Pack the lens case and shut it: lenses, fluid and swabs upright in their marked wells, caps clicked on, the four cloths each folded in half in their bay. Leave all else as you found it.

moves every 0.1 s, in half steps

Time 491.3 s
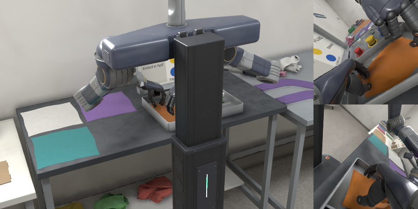C527 R519718662501600500409501458062t515508624i524585626m506585626r490541566l479539559e613669649 L495726697512599506410514458019t515470625i524436626m506436625r490461564l478460558e427678618

L504498500t500503500i500497500m500497500
L504498500t500506500i500494500m500494500r500499501l501501501
L504498500
L504496502t500506500i500494500m500494500
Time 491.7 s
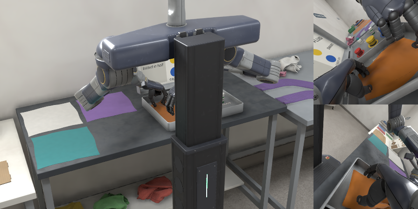C527 R519718662501600500409501458062t515508624i524585626m506585626r490541566l479539559e613669649 L496726698512599506410514458030t515475625i524431626m506431625r490460566l479461559e427677619

L504498500i500497500m500497500
L504498500t500506500i500495500m500495500
L504498500
L504498500t500506500i500494500m500494500
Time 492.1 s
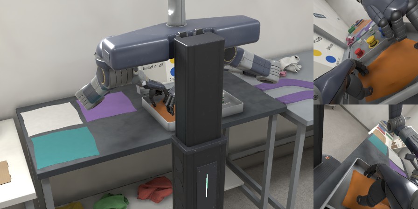C527 R519718662501600500409501458062t515508624i524585626m506585626r490541566l479539559e613669649 L497726699512599506410514458041t515481625i524426626m506425625r490460566l479461559e428677620

L504498500t500504500i500496500m500496500
L504496500t500505500i500495500m500495500
L504496500
L504498500t500505500i500495500m500495500
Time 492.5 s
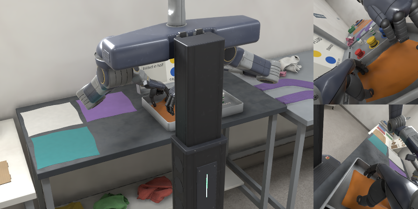C527 R519718662501600500409501458062t515508624i524585626m506585626r490541566l479539559e613669649 L498725699512599506410514458051t515486625i524420626m506420625r490460566l479461559e429677621

L504498500t500504500i500496500m500496500
L504498500t500505500i500495500m500495500
L504498500t500504500i500496500m500496500
L504498500t500505500i500495500m500495500
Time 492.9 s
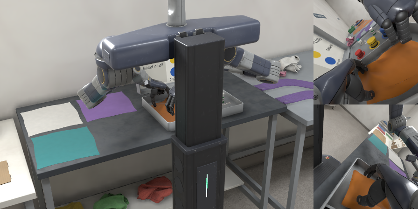C527 R519718662501600500409501458062t515508624i524585626m506585626r490541566l479539559e613669649 L499725700512599506410514458062t515491625i524415626m506415625r490460566l479461559e430677622

L504498500t500505500i500495500m500495500
L504498500t501505500i500495500m500495500
L503498499
L501498498
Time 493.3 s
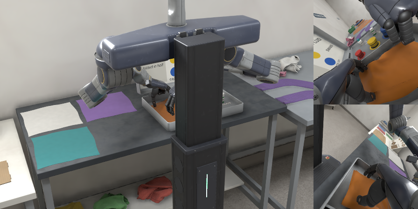C527 R519718662501600500409501458062t515508624i524585626m506585626r490541566l479539559e613669649 L500725700512599506410514458073t515497625i524409626m507409625r490460566l479461559e431676622

hold
hold
L501490498499500502500i500501500m500501500
L502480496498500504500t500498500m500502500
L500472496498500506500t500492500i499503500m500505500r500500498l500500498
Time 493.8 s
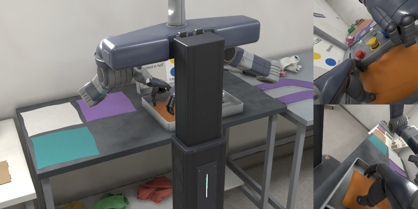C527 R519718662501600500409501458062t515508624i524585626m506585626r490541566l479539559e613669649 L501723700511599505410512458073t515497625i524410626m507409625r490460566l479461559e430675623

L498470495497500507500t500497500i500504500m500504500r499500500l500500501
L499468493497500507500t500498500i500501500m500502500l500500501
L497468492498500506500t500494500i500504500m500504500r500500499l500500499
L491470490498500506500t500499500i500500499m500501500r500500501l501500500
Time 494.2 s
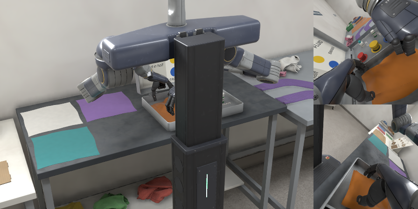C527 R519718662501600500409501458062t515508624i524585626m506585626r490541566l479539559e613669649 L500717699506600503410507457064t515492625i524412626m506413625r490460565l479461559e429671625

L487472486t500494500i500503500m500504500r500500499l500500499
L482474481498500504500t500502500i500501500m500499500r500500501l500500501
L476476479498500506500t500501499m500501500
L473478476498500504500m500499500e473488491
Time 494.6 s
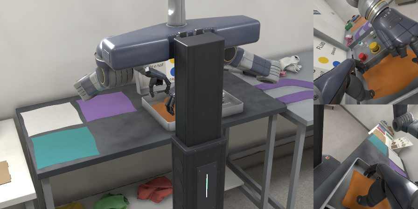C527 R519718662501600500409501458062t515508624i524585626m506585626r490541566l479539559e613669649 L496711696502600502410503457060t515490625i524415625m506415625r490460566l478461559e425669624

L470480472497500503500t500501500
L470484474
L473488476498500504500
L480492481
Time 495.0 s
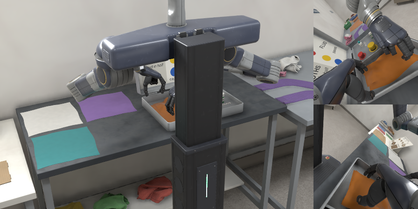C527 R519718662501600500409501458062t515508624i524585626m506585626r490541566l479539559e613669649 L490708691500600500410500457061t515491625i524415625m506415625r490460566l478461559e420668621

L486496487
L492498492
hold
hold
